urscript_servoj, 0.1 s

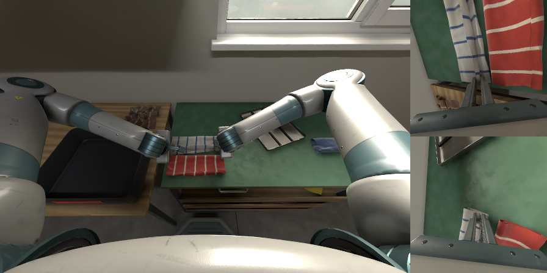R joints 88 23 -118 129 -140 82 23, 532 -80 31, 51 0 -86, -86 -7 -51, 13. L joints 88 37 -122 137 33 -80 24, 512 170 31, 51 0 -86, -86 -1 -51, 13. Torso joints 702. Base. Head 0 52. Camera 131 1 620, 61 0 -79, 0 -100 0
servoj([1.5338, 0.4066, -2.0660, 2.2514, -2.4481, 1.4260, 0.4084]) # right
rq_move(230) # right
servoj([1.5436, 0.6433, -2.1362, 2.3883, 0.5800, -1.3935, 0.4216]) # left
rq_move(230) # left
set_torso([0.702])
set_base([0.000, 0.000, 0.0000])
set_head([0.0010, 0.9079])

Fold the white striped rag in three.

servoj([1.5417, 0.4088, -2.0571, 2.2576, -2.4192, 1.4221, 0.4019]) # right
rq_move(210) # right
servoj([1.5583, 0.6473, -2.1286, 2.3918, 0.6240, -1.3805, 0.4088]) # left
rq_move(211) # left
set_head([0.0038, 0.9071])
